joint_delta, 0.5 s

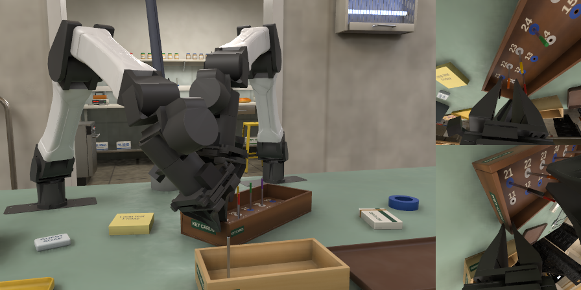R joints 22 37 81 41 56 9, 447 -32 43, 7 63 -77, -36 74 57, 15. L joints 44 27 84 55 89 -5, 358 18 64, 17 -19 -97, 75 66 0, 26. Camera 1027 -263 262, -92 37 -14, 37 93 -1

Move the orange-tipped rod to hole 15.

R500500500500500500499 L500500504498500500474
